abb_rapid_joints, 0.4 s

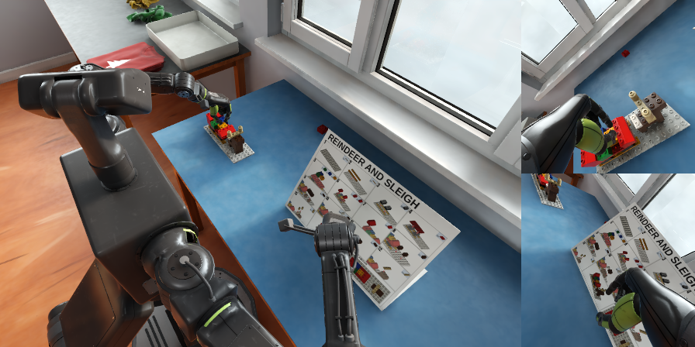R joints 81 82 -81 134 76 -56 21, 380 -242 146, 1 -1 -100, 82 57 0, 22, tips 15 21 124, 15 72 125, 6 43 74, -10 40 66, -21 39 60. L joints 103 90 -113 120 61 -48 40, 433 389 103, 4 -1 -100, -100 3 -4, 0, tips 16 -36 123, 16 -57 123, 6 -44 73, -10 -40 65, -21 -39 59. Torso joints 326. Base. Camera 32 -482 875, 36 55 -75, 82 -57 -2
T_ROB_R: MoveAbsJ [81.2,81.8,-81.2,133.7,76.1,-55.9,21.0], vmax, fine, tool0;
T_ROB_R: g_MoveTo 21.9;
T_ROB_R: Set_thumb [15.2,20.9,124.4];
T_ROB_R: Set_index [15.0,72.5,125.3];
T_ROB_R: Set_middle [6.5,43.1,74.2];
T_ROB_R: Set_ring [-9.8,40.2,65.9];
T_ROB_R: Set_little [-21.5,39.3,59.7];
T_ROB_L: MoveAbsJ [103.1,89.7,-113.1,119.7,61.2,-48.2,39.7], vmax, fine, tool0;
T_ROB_L: g_MoveTo 0.0;
T_ROB_L: Set_thumb [16.0,-35.9,122.5];
T_ROB_L: Set_index [16.5,-56.7,123.2];
T_ROB_L: Set_middle [6.2,-43.7,72.7];
T_ROB_L: Set_ring [-9.6,-40.4,65.0];
T_ROB_L: Set_little [-21.4,-39.0,58.7];
Set_torso [325.9];
Set_base [0.0,0.0,0.0];

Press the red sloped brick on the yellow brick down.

T_ROB_R: g_MoveTo 22.0;
T_ROB_R: Set_thumb [15.3,21.6,124.4];
T_ROB_R: Set_index [14.9,71.8,125.3];
T_ROB_R: Set_middle [5.7,43.3,74.1];
T_ROB_R: Set_ring [-9.9,40.2,65.7];
T_ROB_R: Set_little [-20.9,39.5,59.0];
T_ROB_L: MoveAbsJ [101.3,89.9,-114.2,118.7,59.5,-45.6,40.0], vmax, fine, tool0;
T_ROB_L: g_MoveTo 5.2;
T_ROB_L: Set_thumb [15.5,-30.5,124.6];
T_ROB_L: Set_index [15.4,-62.8,125.5];
T_ROB_L: Set_middle [6.3,-43.7,74.8];
T_ROB_L: Set_ring [-9.6,-40.4,65.8];
T_ROB_L: Set_little [-21.1,-39.0,59.7];
Set_base [0.1,0.0,0.0];
